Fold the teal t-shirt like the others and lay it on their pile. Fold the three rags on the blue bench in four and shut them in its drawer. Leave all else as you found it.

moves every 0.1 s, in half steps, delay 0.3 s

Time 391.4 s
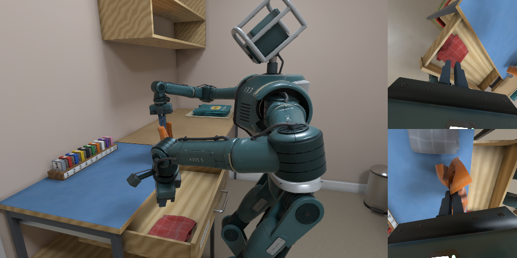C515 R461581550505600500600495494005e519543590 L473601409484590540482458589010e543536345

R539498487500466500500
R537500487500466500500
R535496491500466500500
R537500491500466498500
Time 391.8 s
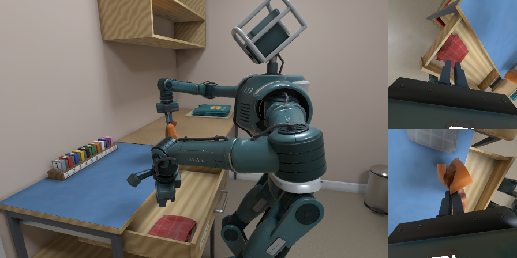C515 R470579548505600502598494519005e523539593 L473602409484591539482458589010e543537345

R537500489498466498500
R535502487498466500500
R535502489500466500500
R537500489500466500500
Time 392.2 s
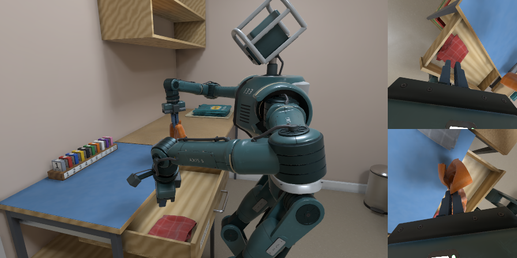C515 R477579545505600503590494543005e526539596 L473601409484590540482458589010e543537345

R537500489500466500500
R539502489500466500500
R541504489500466498500
R543508487500466498500
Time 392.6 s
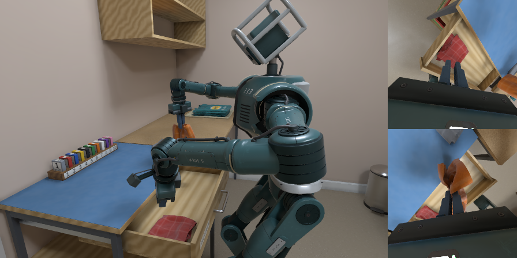C515 R485579543504600504577495564005e529540598 L473602409484591540482458589010e543537345

R545512488498466500500
R545516488498466500500
R543520491500468500500
R539524491500470500500e515502507
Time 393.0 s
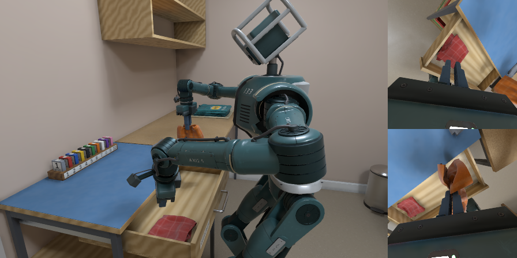C515 R494580540503600505558494581005e531540600 L473602409484591540482458589010e543537345

R534530493500472500500e517506509
R528540496500478498500e515512507
R520548498500486500500e515514507
R514544499500490500500
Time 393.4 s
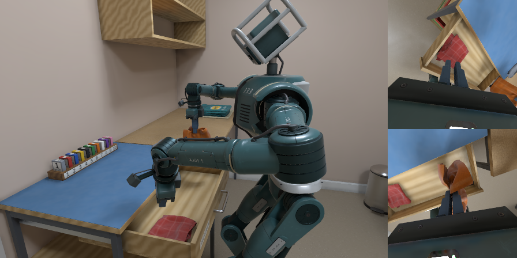C515 R503585538502600505538495592005e535542602 L473601409484590540482458589010e543537345

R510534499500494500500
R504518500
hold
hold
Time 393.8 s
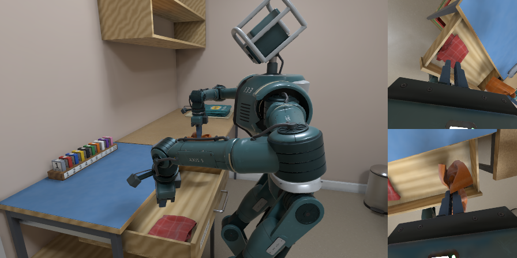C515 R507594538502600505529494596005e538544603 L473602409484591540482458589010e543537345

hold
hold
hold
hold
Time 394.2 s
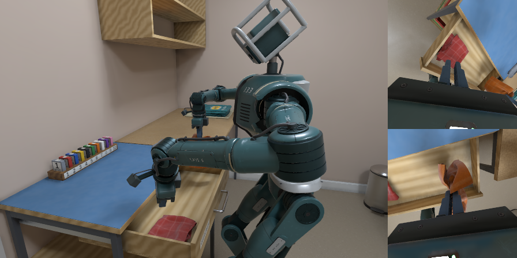C515 R507595538502600505528494596005e538545603 L473602409484591540482458589010e543536345

hold
hold
hold
hold
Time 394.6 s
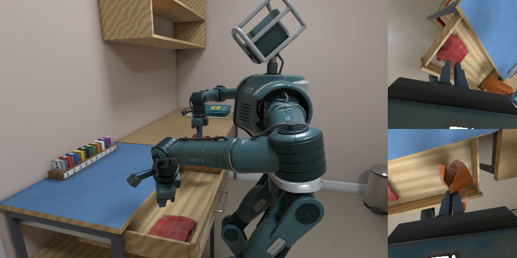C515 R507595538502600505528494596005e538545603 L473602409484591540482458589010e543536345

hold
hold
hold
hold
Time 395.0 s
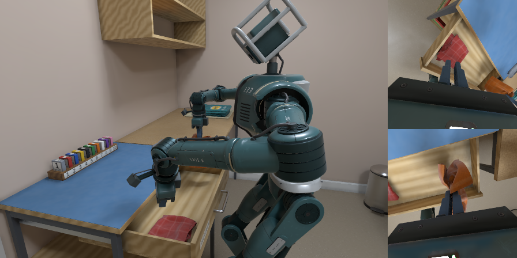C515 R507595538502600505528494596005e538545603 L473602409484591540482458589010e543536345

hold
hold
R504510500502498500500
R508520497504498500500
R510532495506500498500
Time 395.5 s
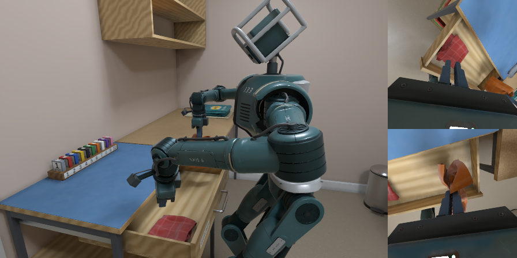C515 R507595538502600505528494596005e538545603 L473602409484591540482458589010e543536345

R509540493508500497500
R509546489508500497500
R507550487510498497500
R501552484510498497500
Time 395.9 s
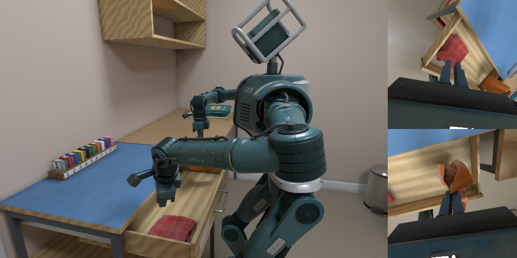C515 R508600537503600509528491596005e537547602 L473602409484591540482458589010e543536345

R494552480510500497500
R492546475510500497500
R491538469510500497500
R489526461508500499500
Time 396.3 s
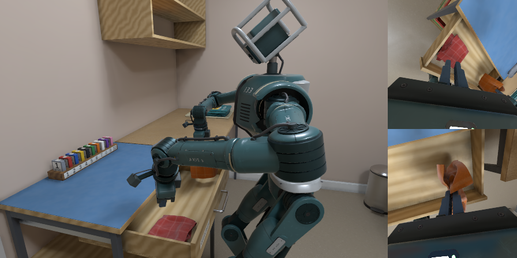C515 R509609535504599515527485595005e532553598 L473602409484591539482458589010e543536345

R488518453506500500500
R486514449506500498500
R484512447506500498500
R484510445506500500500e453502442
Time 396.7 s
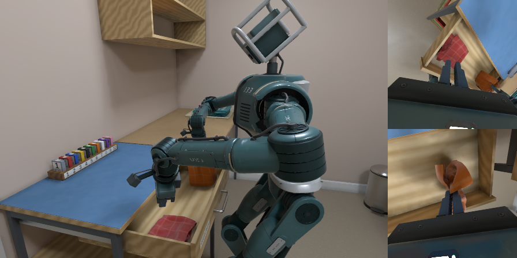C515 R507617528506598521527478594005e523559589 L473602409484591539482458589010e543536345

R486510447504498500500e453488442
R486510447504498500500e461494443
R484512449504500500500e469506444
R486516451
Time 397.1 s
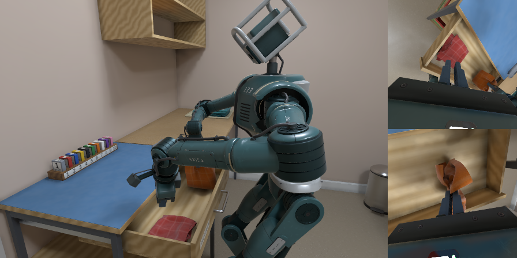C515 R504620517507596525527474593005e514562577 L473602409484591539482458589010e543537345

R486518453502500498500
R488524453504500498500
R488528455
R487530457504500500500
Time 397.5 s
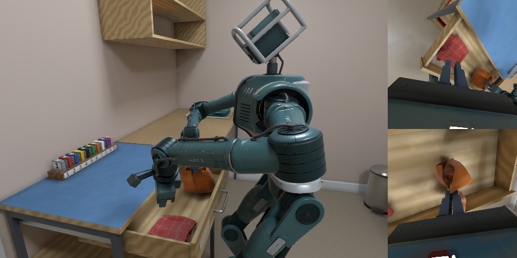C515 R501623505508596528527471592005e507562565 L473602409484591539482458589010e543537345

R487532457
R489534457502500500500
R489534461
R489536463502498500500
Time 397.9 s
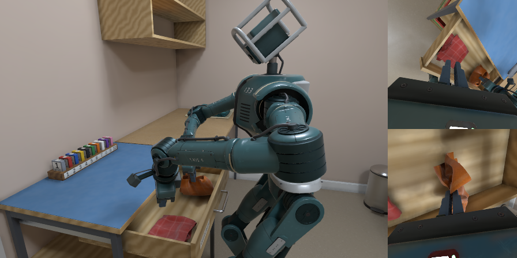C515 R498629496509595531526468591005e504566554 L473601409484591539482458589010e543537345

R489536463
R489536461
R489536461
R491534465
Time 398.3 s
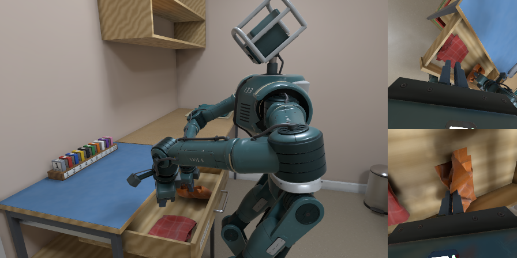C515 R495637487510594533526466590005e503570543 L473601409484591539482458589010e543537345

R491530469
R492524477
R495518482
hold
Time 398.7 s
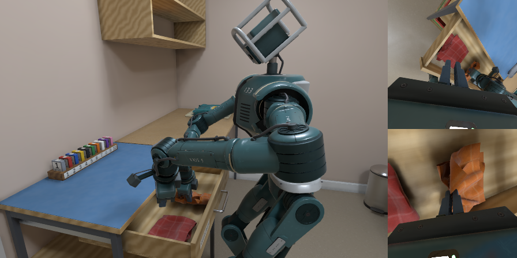C515 R493643480510594533526466590005e505573533 L473602409484591539482458589010e543537345

hold
R500500500
hold
R500500500502500500500
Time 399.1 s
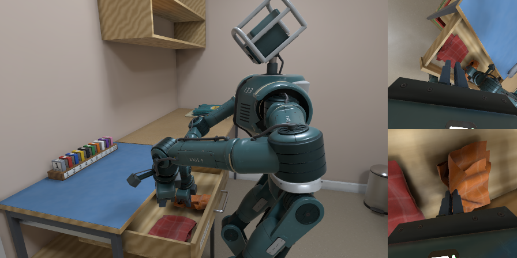C515 R492647476509594532526466591005e506575528 L473602409484591540482458589010e543537345

hold
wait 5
R500506496500502500500
R498512494500502500510
R497510492500502500507
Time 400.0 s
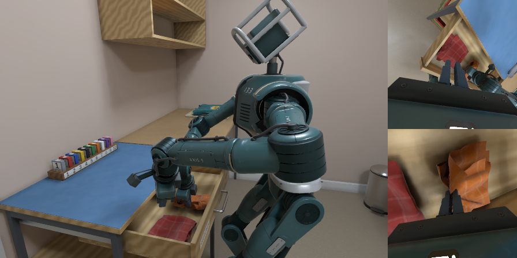C515 R492647476509594533526466590005e506575528 L473602409484591540482458589010e543537345

R499504492498500500511
R497500484492500503500
R492498477488500505500
R489498465486500505497
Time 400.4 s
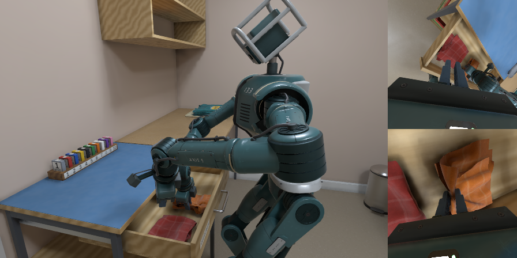C515 R492649475510594533527466590014e506575526 L473602409484591540482458589010e543537345

R486498455486500503500
R489494463488500503500
R492484475488500503503
R495468486488500505500
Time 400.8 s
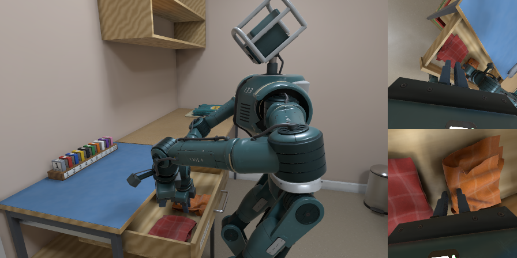C515 R490649469507597525528474593018e506575526 L473602409484591539482458589010e543537345

R498456494490500503500
R500452498492500503500
R498454502494500502500e486476523
R498458504494500500500
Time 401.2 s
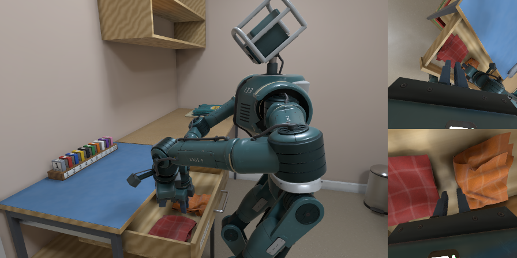C515 R489645465505598518528482594021e506574525 L473602409484591540482458589010e543537345

R497460508496500500500
R497460514496500500500
R495460518496500500500
R496462522496500500500
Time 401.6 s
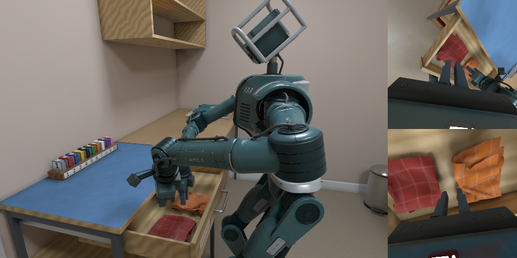C515 R488634465504599512528487595021e503570530 L473601409484590540482458589010e543537345

R496464524496500500503
R494464531
R493464533498500500500
R493468535496500500500
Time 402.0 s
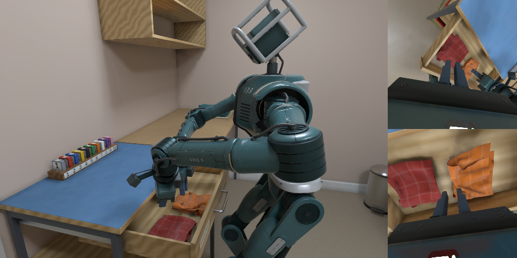C515 R488626469503600509528491595021e502567537 L473602409484590540482458589010e543537345

R495472533496500502500
R496480528
R498486520
R497492510
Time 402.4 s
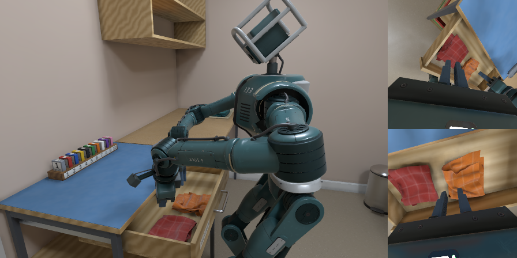C515 R486620475502600507528493596024e501564545 L473602409484590540482458589010e543537345

hold
R500500500
R500500500498500500500
hold
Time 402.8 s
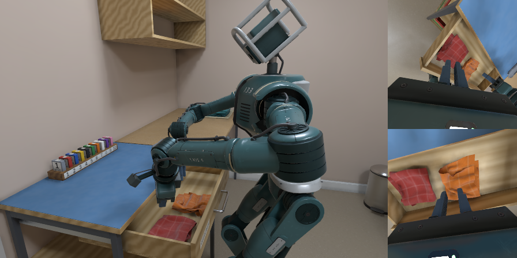C515 R486616480501600506528494596024e501562550 L473602409484591540482458589010e543537345

R500500500
R500500502
R499494512
R496486526502500500503
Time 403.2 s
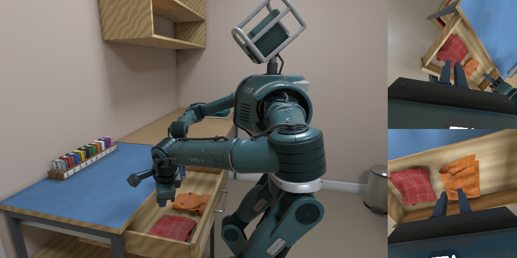C515 R486616480501600505528495596024e501562550 L473602409484591540482458589010e543537345

R492476545
R489470559502500498500
R486466571
R484466578502500498504
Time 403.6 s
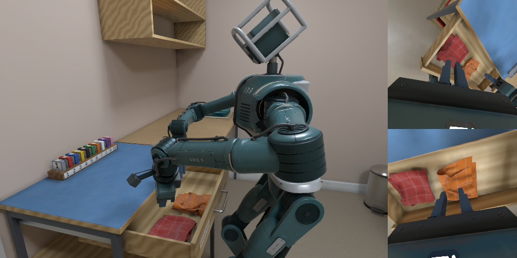C515 R485614483501600506528494596027e502561552 L473602409484590540482458589010e543537345

R482470580
R480474580
R478480582
R478484582
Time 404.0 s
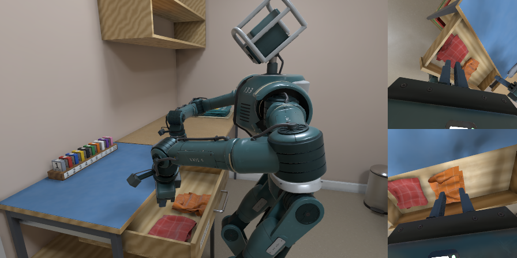C515 R482607499502600507528493596031e504557564 L473602409484590540482458589010e543537345

R479488584
R477490584502500500504
R473492584e532476546
R473492584e534480543
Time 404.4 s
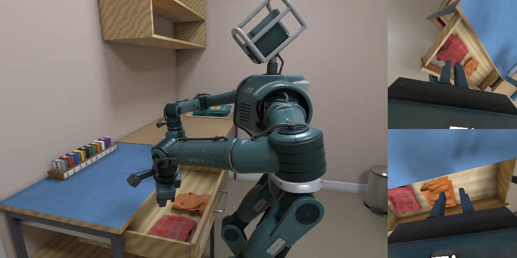C515 R478603514502600507528493596031e510553577 L473602409484590540482458589010e543537345

R473492584e531486536
R473494584
R471494585
R471498583500500500503
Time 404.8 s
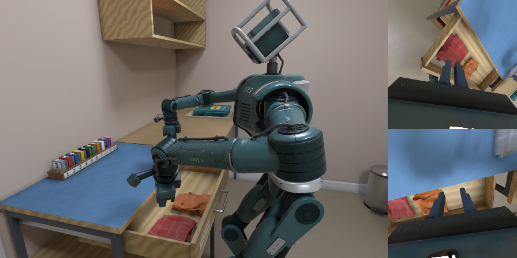C515 R472601534502600508528492596035e517549587 L473602409484590540482458589010e543536345

R471500583
R471502583
R468506581
R468514579
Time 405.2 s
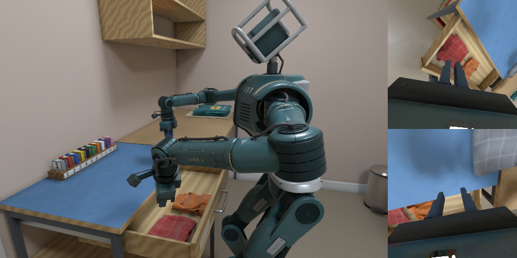C515 R466600551503600507528492596038e523547593 L473602409484590540482458589010e543536345

R472520572
R475520566
R480516552
R485512535
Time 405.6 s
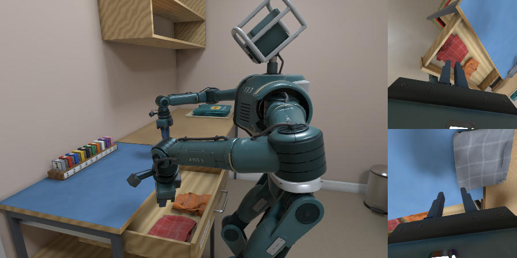C515 R460602566503600507528492596038e526547595 L473602409484591540482458589010e543536345

R491508517
R496502506
hold
hold
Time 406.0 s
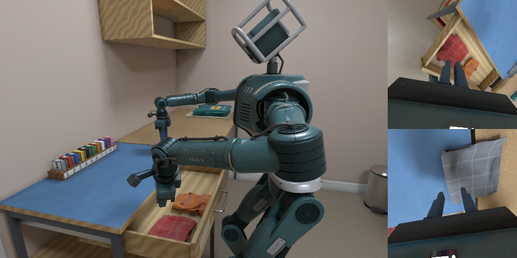C515 R456606578503600507528492596038e526548595 L473602409484591540482458589010e543536345

R500506500
R500514500
R500524500
R500530500
R500538502e500506498
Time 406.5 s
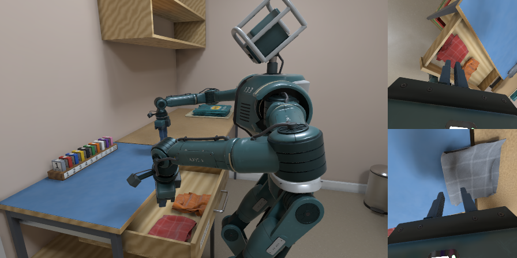C515 R455606578503600508528492596038e526548595 L473602409484591540482458589010e543536345

R500538502
R500536500500500502500
R500534500
R500526502
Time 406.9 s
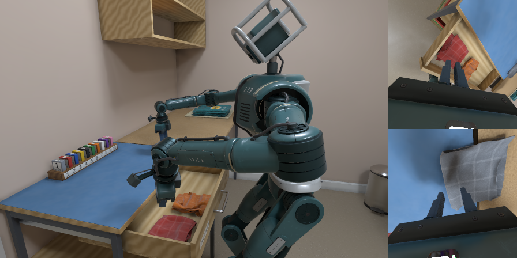C515 R455611578503600507528492596038e526550594 L473602409484591540482458589010e543536345

R500518502
R500508500
hold
hold
